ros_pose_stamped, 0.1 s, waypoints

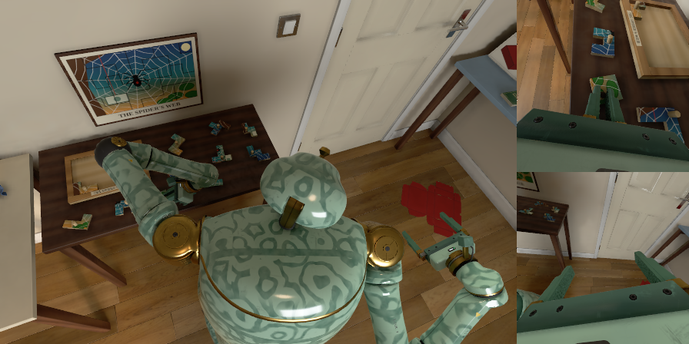R 180 -446 250, 89 17 -43, 36 -85 40, 110. L 358 359 26, -8 72 -68, 99 11 1, 11. Base. Camera -129 121 1035, 51 -9 -85, -1 -100 9
right_pose: {position: {x: 0.1796, y: -0.4456, z: 0.2503}, orientation: {x: 0.802, y: 0.268, z: 0.530, w: 0.069}}
right_gripper: {position: 0.1100}
left_pose: {position: {x: 0.3581, y: 0.3589, z: 0.0264}, orientation: {x: -0.611, y: -0.685, z: -0.266, w: 0.294}}
left_gripper: {position: 0.0107}
base: {forward: 0.0000, left: 0.0000, turn_left: 0.000}

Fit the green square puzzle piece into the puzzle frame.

right_pose: {position: {x: 0.1802, y: -0.4455, z: 0.2508}, orientation: {x: 0.801, y: 0.268, z: 0.531, w: 0.070}}
left_pose: {position: {x: 0.3584, y: 0.3589, z: 0.0331}, orientation: {x: -0.611, y: -0.685, z: -0.264, w: 0.297}}
left_gripper: {position: 0.0000}
base: {forward: 0.0001, left: 0.0000, turn_left: 0.000}
